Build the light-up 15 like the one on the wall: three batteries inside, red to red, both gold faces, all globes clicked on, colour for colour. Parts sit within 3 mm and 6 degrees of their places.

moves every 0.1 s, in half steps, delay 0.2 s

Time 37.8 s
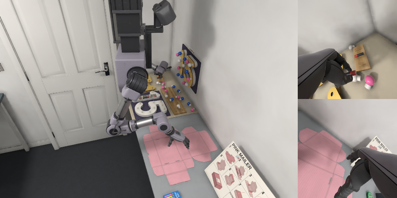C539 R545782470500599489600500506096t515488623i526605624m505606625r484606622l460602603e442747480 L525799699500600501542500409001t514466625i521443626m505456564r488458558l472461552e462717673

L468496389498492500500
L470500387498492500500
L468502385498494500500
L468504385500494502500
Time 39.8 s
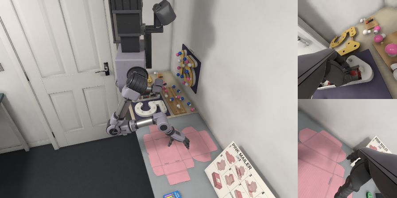C539 R545782470500599489600500506096t515488623i526605624m505606625r484606622l460602603e442747480 L509809643500600500553500415001t514466625i521443626m505456564r488458558l472461552e443747608

hold
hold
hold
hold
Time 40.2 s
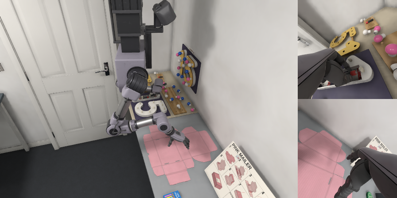C539 R545782470500599489600500506096t515488623i526605624m505606625r484606622l460602603e442747480 L509809643500600500553500415001t514466625i521443626m505456564r488458558l472461552e443747608

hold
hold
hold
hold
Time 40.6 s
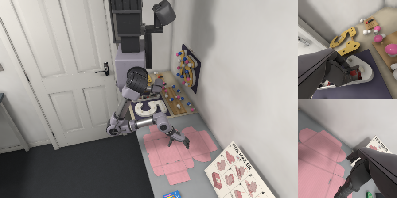C539 R545782470500599489600500506096t515488623i526605624m505606625r484606622l460602603e442747480 L509809643500600500553500415001t514466625i521443626m505456564r488458558l472461552e443747608

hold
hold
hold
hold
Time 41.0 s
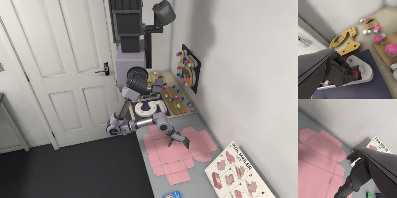C539 R545782470500599489600500506096t515488623i526605624m505606625r484606622l460602603e442747480 L509809643500600500553500415001t514466625i521443626m505456564r488458558l472461552e443747608

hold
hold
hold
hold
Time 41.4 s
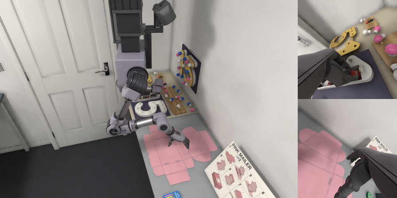C539 R545782470500599489600500506096t515488623i526605624m505606625r484606622l460602603e442747480 L509809643500600500553500415001t514466625i521443626m505456564r488458558l472461552e443747608

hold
L503504506500498500500
L508510511500496500500
L507516509
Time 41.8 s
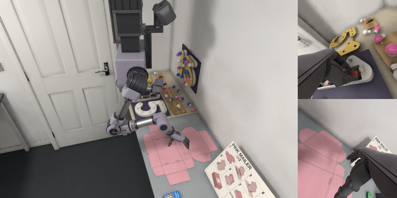C539 R545782470500599489600500506096t515488623i526605624m505606625r484606622l460602603e442747480 L509809643500600500553500415001t514466625i521443626m505456564r488458558l472461552e443747608

L502518502
L500516498
L500512500
L500508502
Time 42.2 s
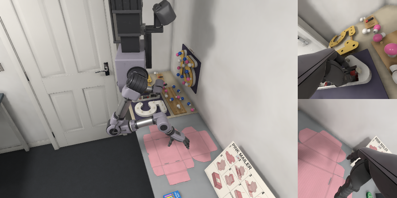C539 R545782470500599489600500506096t515488623i526605624m505606625r484606622l460602603e442747480 L510813644500600500555500416001t514466625i521443626m505456564r488458558l472461552e445748610

L500506500
hold
hold
hold
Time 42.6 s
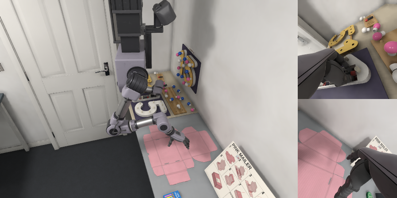C539 R545782470500599489600500506096t515488623i526605624m505606625r484606622l460602603e442747480 L510814644500600500555500416001t514466625i521443626m505456564r488458558l472461552e445748610

hold
hold
hold
hold
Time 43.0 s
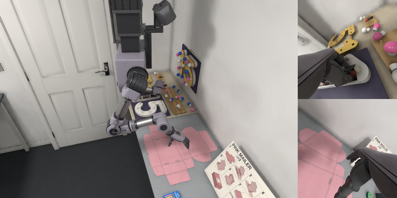C539 R545782470500599489600500506096t515488623i526605624m505606625r484606622l460602603e442747480 L510814644500600500555500416001t514466625i521443626m505456564r488458558l472461552e445748610

hold
hold
hold
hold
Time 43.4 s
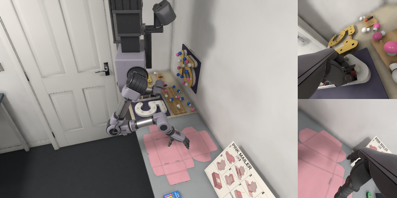C539 R545782470500599489600500506096t515488623i526605624m505606625r484606622l460602603e442747480 L510814644500600500555500416001t514466625i521443626m505456564r488458558l472461552e445748610

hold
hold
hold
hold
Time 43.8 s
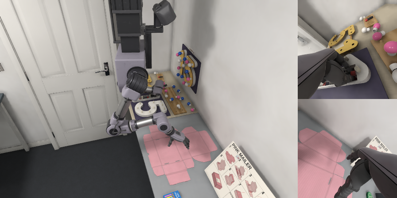C539 R545782470500599489600500506096t515488623i526605624m505606625r484606622l460602603e442747480 L510814644500600500555500416001t514466625i521443626m505456564r488458558l472461552e445748610

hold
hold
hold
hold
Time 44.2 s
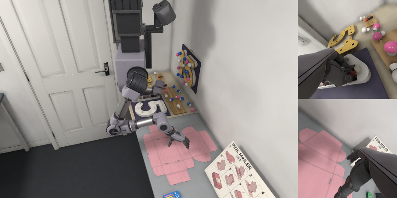C539 R545782470500599489600500506096t515488623i526605624m505606625r484606622l460602603e442747480 L510814644500600500555500416001t514466625i521443626m505456564r488458558l472461552e445748610

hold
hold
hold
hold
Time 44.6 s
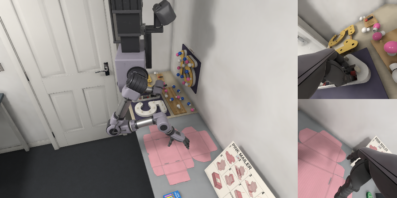C539 R545782470500599489600500506096t515488623i526605624m505606625r484606622l460602603e442747480 L510814644500600500555500416001t514466625i521443626m505456564r488458558l472461552e445748610

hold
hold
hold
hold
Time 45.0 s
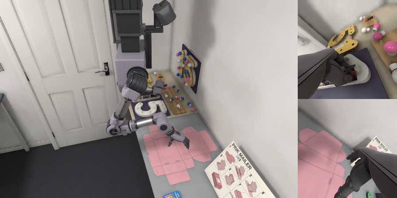C539 R545782470500599489600500506096t515488623i526605624m505606625r484606622l460602603e442747480 L510814644500600500555500416001t514466625i521443626m505456564r488458558l472461552e445748610

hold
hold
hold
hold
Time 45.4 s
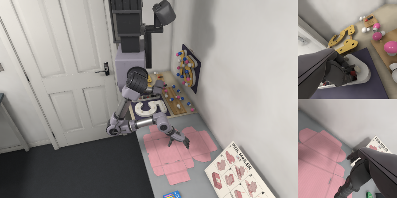C539 R545782470500599489600500506096t515488623i526605624m505606625r484606622l460602603e442747480 L510814644500600500555500416001t514466625i521443626m505456564r488458558l472461552e445748610

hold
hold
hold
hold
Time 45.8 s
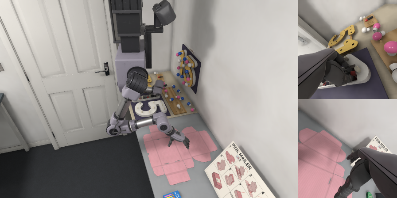C539 R545782470500599489600500506096t515488623i526605624m505606625r484606622l460602603e442747480 L510814644500600500555500416001t514466625i521443626m505456564r488458558l472461552e445748610

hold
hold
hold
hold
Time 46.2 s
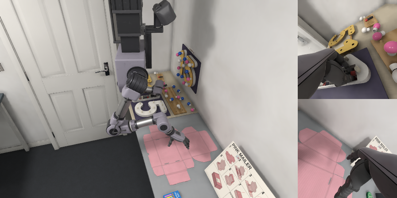C539 R545782470500599489600500506096t515488623i526605624m505606625r484606622l460602603e442747480 L510814644500600500555500416001t514466625i521443626m505456564r488458558l472461552e445748610

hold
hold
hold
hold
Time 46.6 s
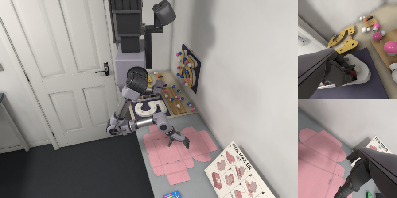C539 R545782470500599489600500506096t515488623i526605624m505606625r484606622l460602603e442747480 L510814644500600500555500416001t514466625i521443626m505456564r488458558l472461552e445748610

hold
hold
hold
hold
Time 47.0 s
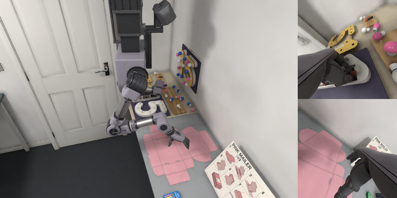C539 R545782470500599489600500506096t515488623i526605624m505606625r484606622l460602603e442747480 L510814644500600500555500416001t514466625i521443626m505456564r488458558l472461552e445748610

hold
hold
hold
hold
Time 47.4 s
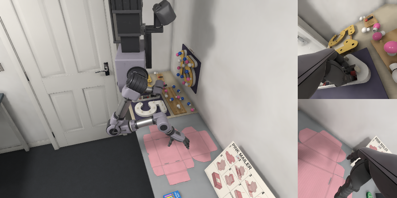C539 R545782470500599489600500506096t515488623i526605624m505606625r484606622l460602603e442747480 L510814644500600500555500416001t514466625i521443626m505456564r488458558l472461552e445748610

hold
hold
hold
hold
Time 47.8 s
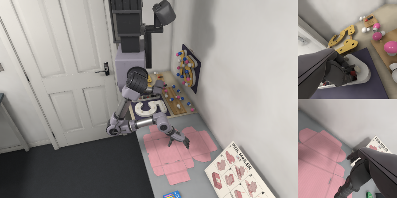C539 R545782470500599489600500506096t515488623i526605624m505606625r484606622l460602603e442747480 L510814644500600500555500416001t514466625i521443626m505456564r488458558l472461552e445748610

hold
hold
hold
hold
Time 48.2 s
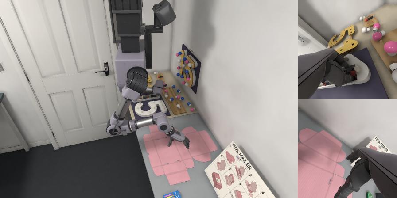C539 R545782470500599489600500506096t515488623i526605624m505606625r484606622l460602603e442747480 L510814644500600500555500416001t514466625i521443626m505456564r488458558l472461552e445748610

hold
Lt502491497i499508497
hold
hold
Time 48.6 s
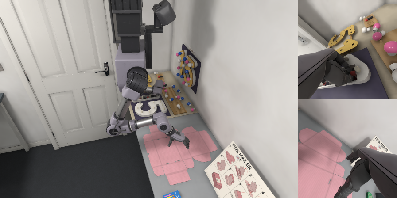C539 R545782470500599489600500506096t515488623i526605624m505606625r484606622l460602603e442747480 L510814644500600500555500416001t514466625i521443626m505456564r488458558l472461552e445748610

hold
hold
hold
hold
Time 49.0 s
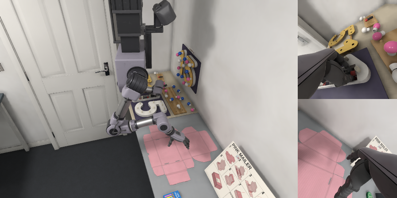C539 R545782470500599489600500506096t515488623i526605624m505606625r484606622l460602603e442747480 L510814644500600500555500416001t514466624i521443626m505456564r488458558l472461552e445748610

hold
hold
hold
hold
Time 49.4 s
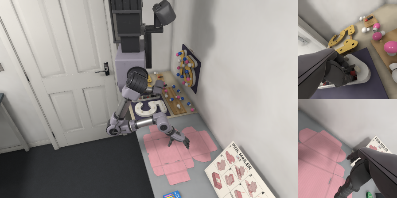C539 R545782470500599489600500506096t515488623i526605624m505606625r484606622l460602603e442747480 L510814644500600500555500416001t514466624i521443626m505456564r488458558l472461552e445748610

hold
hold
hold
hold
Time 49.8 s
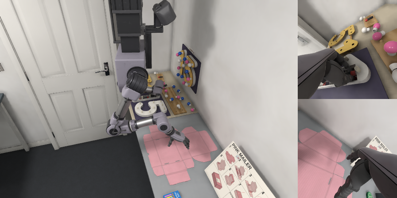C539 R545782470500599489600500506096t515488623i526605624m505606625r484606622l460602603e442747480 L510814644500600500555500416001t514466624i521443626m505456564r488458558l472461552e445748610

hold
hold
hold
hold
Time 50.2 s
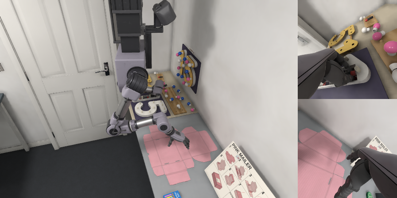C539 R545782470500599489600500506096t515488623i526605624m505606625r484606622l460602603e442747480 L510814644500600500555500416001t514466624i521443626m505456564r488458558l472461552e445748610

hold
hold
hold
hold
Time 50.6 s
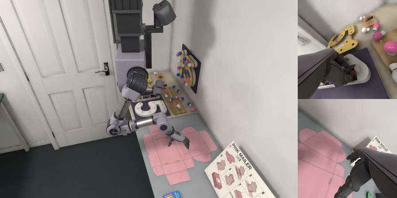C539 R545782470500599489600500506096t515488623i526605624m505606625r484606622l460602603e442747480 L510814644500600500555500416001t514466624i521443626m505456564r488458558l472461552e445748610

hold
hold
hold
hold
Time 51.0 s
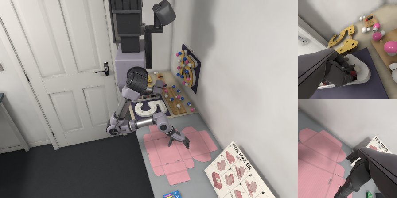C539 R545782470500599489600500506096t515488623i526605624m505606625r484606622l460602603e442747480 L510814644500600500555500416001t514466624i521443626m505456564r488458558l472461552e445748610

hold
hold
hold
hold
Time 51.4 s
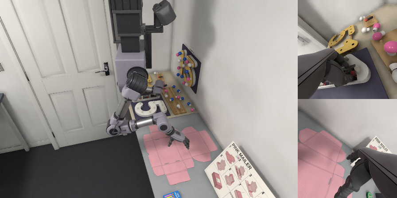C539 R545782470500599489600500506096t515488623i526605624m505606625r484606622l460602603e442747480 L510814644500600500555500416001t514466624i521443626m505456564r488458558l472461552e445748610

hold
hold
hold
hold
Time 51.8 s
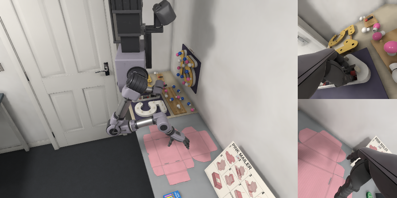C539 R545782470500599489600500506096t515488623i526605624m505606625r484606622l460602603e442747480 L510814644500600500555500416001t514466624i521443626m505456564r488458558l472461552e445748610

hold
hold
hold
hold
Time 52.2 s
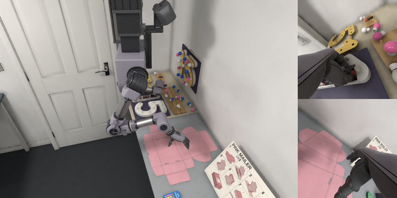C539 R545782470500599489600500506096t515488623i526605624m505606625r484606622l460602603e442747480 L510814644500600500555500416001t514466624i521443626m505456564r488458558l472461552e445748610

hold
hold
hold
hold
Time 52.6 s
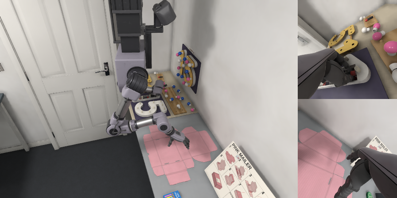C539 R545782470500599489600500506096t515488623i526605624m505606625r484606622l460602603e442747480 L510814644500600500555500416001t514466624i521443626m505456564r488458558l472461552e445748610

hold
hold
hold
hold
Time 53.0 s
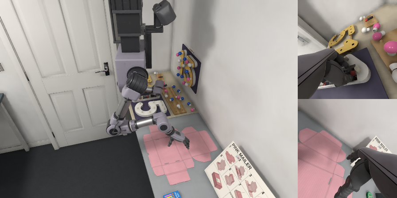C539 R545782470500599489600500506096t515488623i526605624m505606625r484606622l460602603e442747480 L510814644500600500555500416001t514466624i521443626m505456564r488458558l472461552e445748610

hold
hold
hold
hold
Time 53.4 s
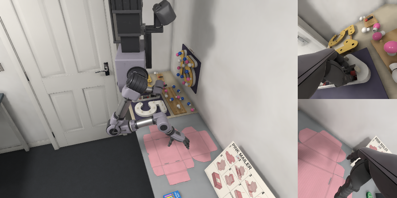C539 R545782470500599489600500506096t515488623i526605624m505606625r484606622l460602603e442747480 L510814644500600500555500416001t514466624i521443626m505456564r488458558l472461552e445748610

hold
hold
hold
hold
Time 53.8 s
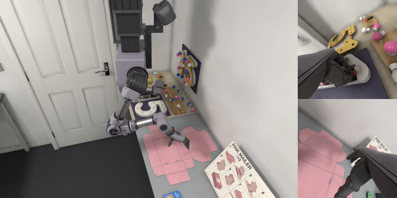C539 R545782470500599489600500506096t515488623i526605624m505606625r484606622l460602603e442747480 L510814644500600500555500416001t514466624i521443626m505456564r488458558l472461552e445748610

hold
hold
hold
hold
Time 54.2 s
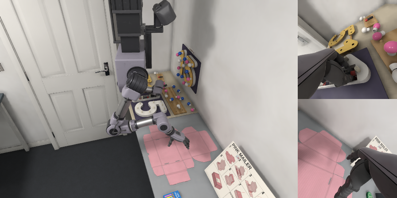C539 R545782470500599489600500506096t515488623i526605624m505606625r484606622l460602603e442747480 L510814644500600500555500416001t514466624i521443626m505456564r488458558l472461552e445748610

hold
Lt503492498i499509497
hold
hold
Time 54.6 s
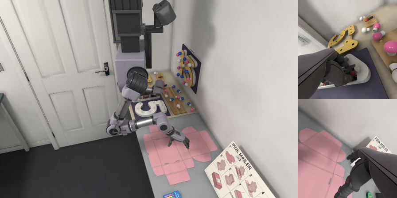C539 R545782470500599489600500506096t515488623i526605624m505606625r484606622l460602603e442747480 L510814644500600500555500416001t515466624i521443626m505456564r488458558l472461552e445748610

hold
hold
hold
hold
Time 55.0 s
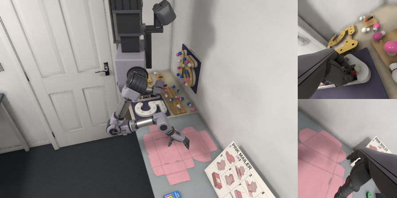C539 R545782470500599489600500506096t515488623i526605624m505606625r484606622l460602603e442747480 L510814644500600500555500416001t515466624i521443626m505456564r488458558l472461552e445748610

hold
hold
hold
hold
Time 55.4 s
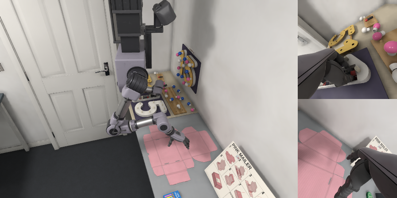C539 R545782470500599489600500506096t515488623i526605624m505606625r484606622l460602603e442747480 L510814644500600500555500416001t515466624i521443626m505456564r488458558l472461552e445748610

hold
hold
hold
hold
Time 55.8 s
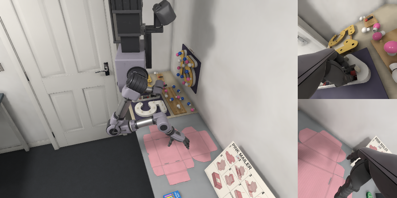C539 R545782470500599489600500506096t515488623i526605624m505606625r484606622l460602603e442747480 L510814644500600500555500416001t515466624i521443626m505456564r488458558l472461552e445748610

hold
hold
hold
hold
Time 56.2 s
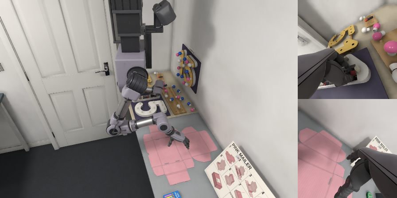C539 R545782470500599489600500506096t515488623i526605624m505606625r484606622l460602603e442747480 L510814644500600500555500416001t515466624i521443626m505456564r488458558l472461552e445748610

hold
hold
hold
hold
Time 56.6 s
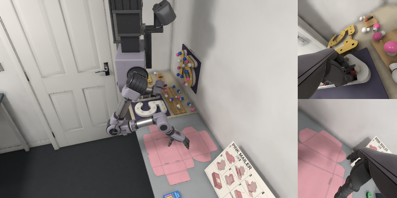C539 R545782470500599489600500506096t515488623i526605624m505606625r484606622l460602603e442747480 L510814644500600500555500416001t515466624i521443626m505456564r488458558l472461552e445748610

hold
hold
Lt501492498
hold
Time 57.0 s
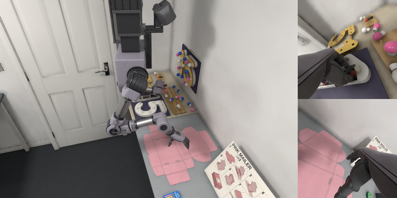C539 R545782470500599489600500506096t515488623i526605624m505606625r484606622l460602603e442747480 L510814644500600500555500416001t515466624i521443626m505456564r488458558l472461552e445748610

hold
hold
hold
hold
